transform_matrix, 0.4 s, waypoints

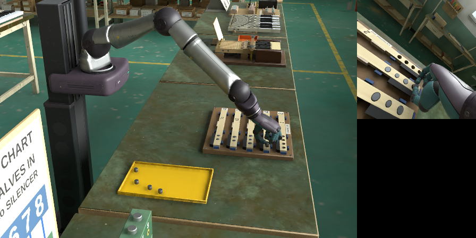R 752 -175 856, 0 0 -100, 100 2 0, 3, tips 18 33 106, 18 57 108, 7 45 63, -10 42 56, -22 42 51. Base. Camera 697 -1621 1621, -17 89 -42, 98 18 0
matrix: -0.025 1.000 -0.001 0.752 1.000 0.025 -0.001 -0.175 -0.001 -0.001 -1.000 0.856; gripper: 0.003; thumb: 0.018 0.033 0.106; index: 0.018 0.057 0.108; middle: 0.007 0.045 0.063; ring: -0.010 0.042 0.056; little: -0.022 0.042 0.051
base: 0.000 0.000 0.000

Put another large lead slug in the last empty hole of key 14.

matrix: -0.025 1.000 0.000 0.752 1.000 0.025 0.000 -0.175 0.000 0.000 -1.000 0.848; gripper: 0.000; thumb: 0.018 0.038 0.103; index: 0.019 0.050 0.104
